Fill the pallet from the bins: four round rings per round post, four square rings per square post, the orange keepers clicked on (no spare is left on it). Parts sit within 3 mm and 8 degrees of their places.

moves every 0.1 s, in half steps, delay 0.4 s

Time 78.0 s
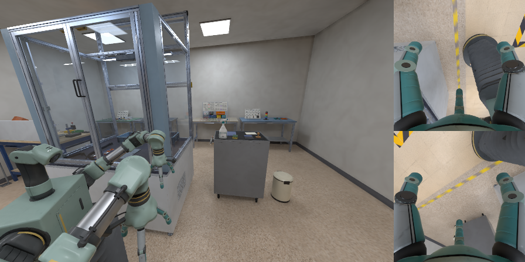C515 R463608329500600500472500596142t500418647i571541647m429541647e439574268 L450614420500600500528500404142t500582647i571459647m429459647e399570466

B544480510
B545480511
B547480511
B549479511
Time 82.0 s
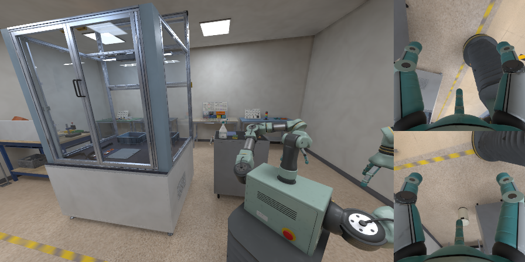C515 R722608390500600500438500579142t500418647i571541647m429541647e720574323 L677614469500600500562500422142t500582647i571459647m429459647e609569493

B541482509
B540482509
B538483509
B535485509
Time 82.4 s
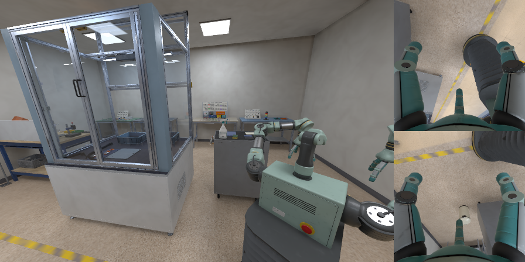C515 R740608398500600500436500577142t500418647i571541647m429541647e742574333 L692614476500600500564500423142t500582647i571459647m429459647e626569499

B533486508
B531486507
B529487506
B527488506
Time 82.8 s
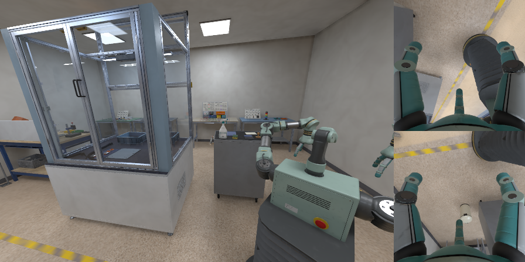C515 R756608406500600500434500575142t500418647i571541647m429541647e760574341 L706614483500600500566500425142t500582647i571459647m429459647e640569504

B524489506
B522490505
B519491504
B517493504
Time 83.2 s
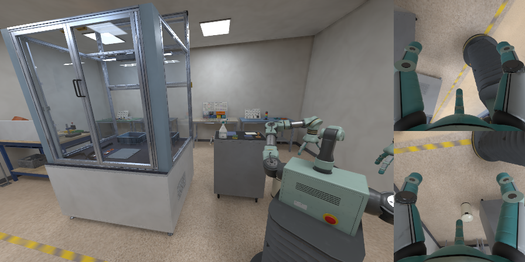C515 R770608414500600500432500574142t500418647i571541647m429541647e773574348 L718614489500600500568500427142t500582647i571459647m429459647e651569508

B514494504
B512495503
B510495502
B507497502
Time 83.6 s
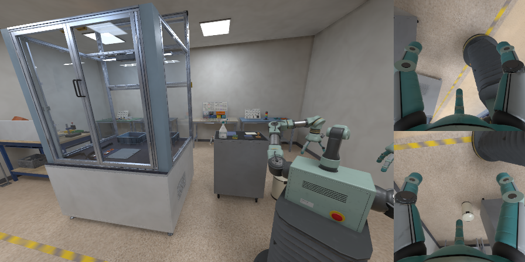C515 R777608418500600500431500573142t500418647i571541647m429541647e783574352 L724614492500600500569500427142t500582647i571459647m429459647e658569511

B504498501
hold
B502498501
B505497502
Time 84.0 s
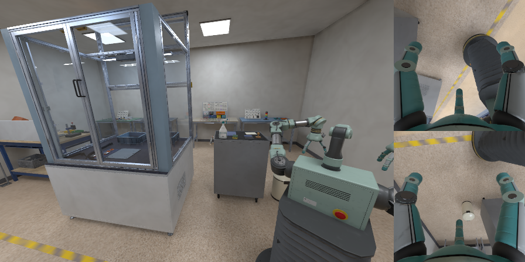C515 R782608420500600500431500572142t500418647i571541647m429541647e787574355 L728614495500600500569500428142t500582647i571459647m429459647e661569513

B509494504
B512491505
B516487507
B519485508
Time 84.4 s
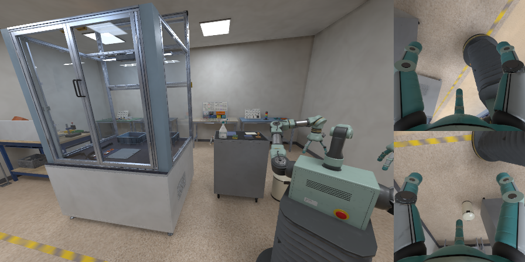C515 R782607420500600500431500572142t500418647i571541647m429541647e789574356 L728614495500600500570500428142t500582647i571459647m429459647e662569513

B523482510
B526480511
B530477513
B533475514
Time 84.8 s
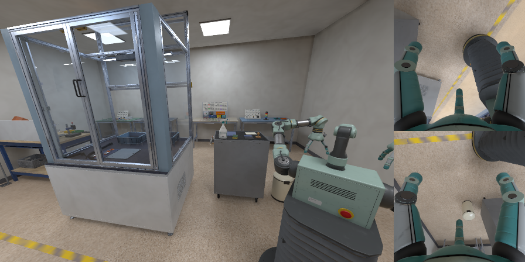C515 R790608424500600500429500571142t500418647i571541647m429541647e798574359 L735614498500600500571500429142t500582647i571459647m429459647e668570514

B536472516
B539470517
B542468518
B545466519
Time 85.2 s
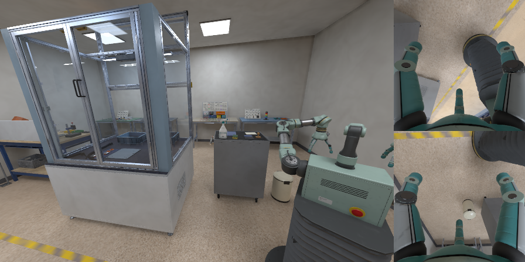C515 R804608431500600500427500568142t500418647i571541647m429541647e814574366 L746614502500600500573500432142t500582647i571459647m429459647e679570516

B547464520
B550462521
B552461522
B554459523
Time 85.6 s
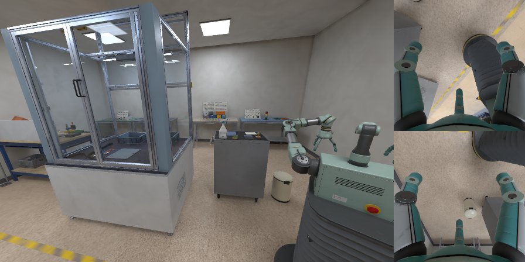C515 R823608441500600500423500564142t500418647i571541647m429541647e837574377 L762614509500600500577500436142t500582647i571459647m429459647e694570520

B555458524
B557457525
B559456525
B560455525
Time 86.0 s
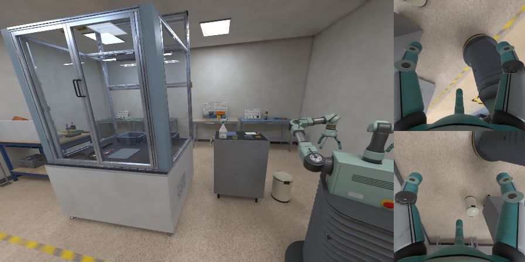C515 R850608457500600500419500558142t500418647i571541647m429541647e865574392 L784614520500600500581500442142t500582647i571459647m429459647e713570525

B561455526
B561455526
B561454526
B562453527
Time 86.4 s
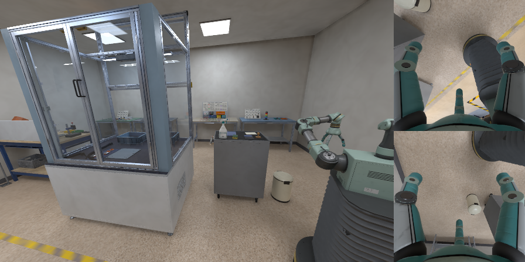C515 R873608472500600500415500553142t500418647i571541647m429541647e895574411 L803614531500600500585500447142t500582647i571459647m429459647e734570533

B562454527
B562454526
B561454526
B560455526
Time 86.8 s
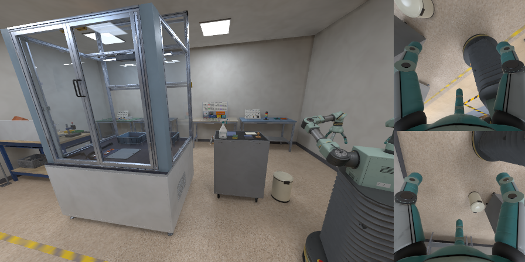C515 R898608493500600500411500546142t500418647i571541647m429541647e925574434 L824614547500600500589500454142t500582647i571459647m429459647e755570542

B559456525
B558456525
B557457524
B555459524
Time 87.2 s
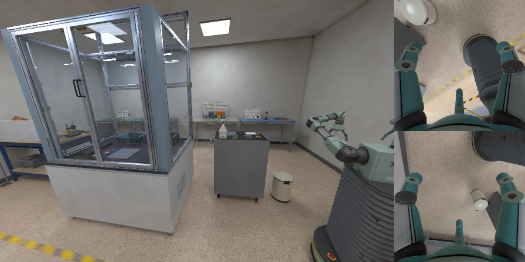C515 R925608519500600500408500538142t500418647i571541647m429541647e953574458 L846614565500600500592500462142t500582647i571459647m429459647e775570554

B553460523
B551461522
B549463521
B547465520
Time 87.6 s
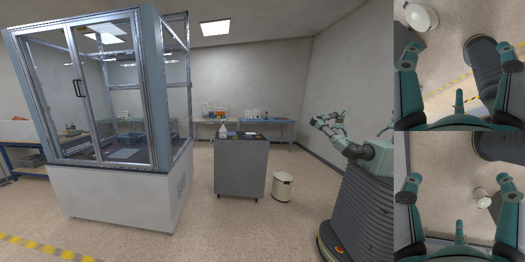C515 R942608538500600500405500532142t500418647i571541647m429541647e978574483 L861614580500600500595500468142t500582647i571459647m429459647e793570566

B544467519
B541469517
B538471516
B535473515
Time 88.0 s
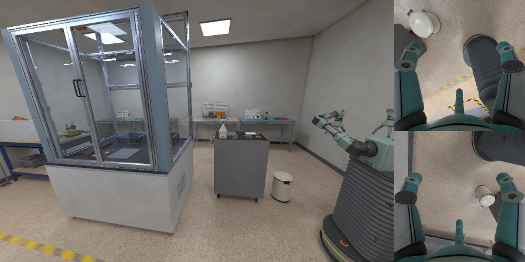C515 R959608559500600500404500526142t500418647i571541647m429541647e997574507 L875614596500600500597500474142t500582647i571459647m429459647e808569577

B532475514
B529478512
B525480511
B521483510
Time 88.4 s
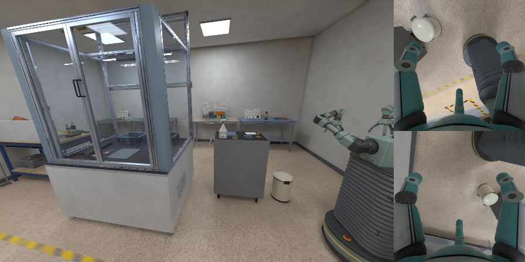C515 R970608576500600500402500522142t500418647i571541647m429541647e999574525 L885614609500600500598500479142t500582647i571459647m429459647e819569586

B518486508
B515489506
B511491505
B507494503
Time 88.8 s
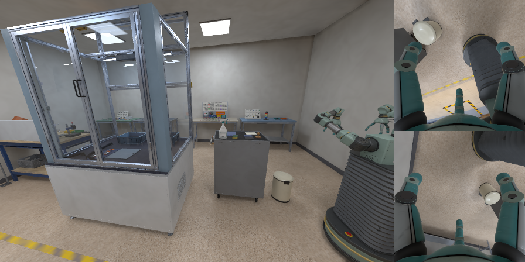C515 R978608588500600500402500518142t500418647i571541647m429541647e999574539 L891614618500600500598500482142t500582647i571459647m429459647e826569593

hold
hold
hold
hold
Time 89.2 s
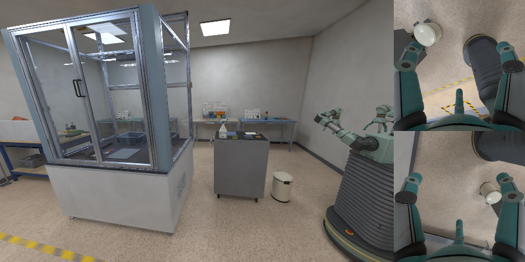C515 R981608594500600500401500517142t500418647i571541647m429541647e999574545 L894614622500600500599500483142t500582647i571459647m429459647e830569596

hold
hold
hold
hold
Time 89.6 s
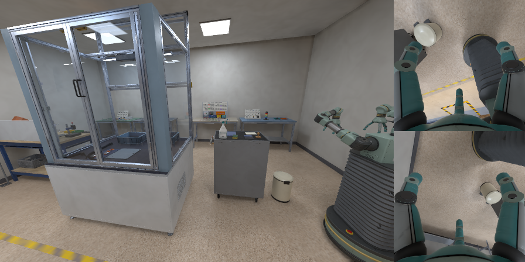C515 R981608593500600500401500517142t500418647i571541647m429541647e999574545 L894614621500600500599500483142t500582647i571459647m429459647e830569596

hold
hold
B503499500
B507499501
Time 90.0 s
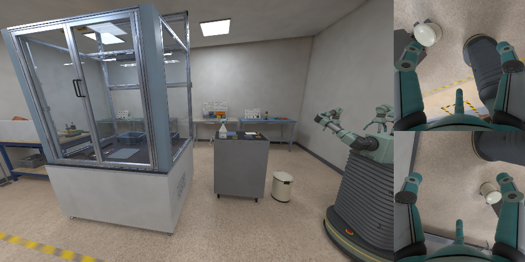C515 R981608593500600500401500517142t500418647i571541647m429541647e999574545 L894614622500600500599500483142t500582647i571459647m429459647e830570596

B511498502
B515497502
B520496502
B524495502
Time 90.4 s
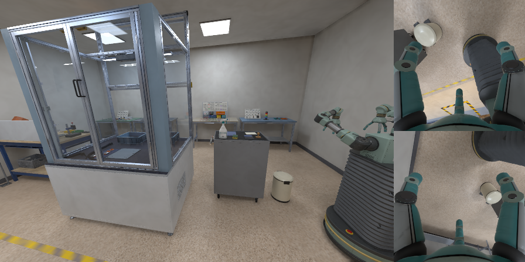C515 R982607594500600500401500517142t500418647i571541647m429541647e999574546 L894614622500600500599500483142t500582647i571459647m429459647e830570598

B528495503
B531494504
B535493505
B538492505
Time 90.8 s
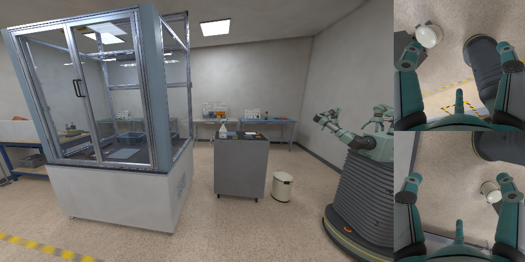C515 R984608604500600500401500516142t500418647i571541647m429541647e999574555 L897614632500600500599500484142t500582647i571459647m429459647e833570605

B542492505
B545492505
B548491505
B550490506
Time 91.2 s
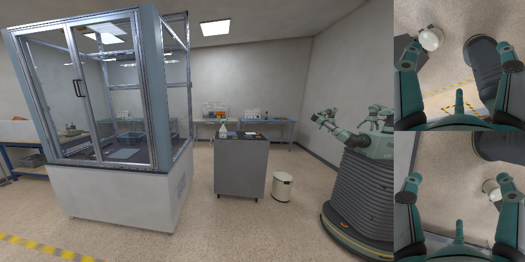C515 R988608617500600500401500515142t500418647i571541647m429541647e999574570 L900614644500600500599500485142t500582647i571459647m429459647e836570618

B552490507
B554490507
B556489506
B558489507
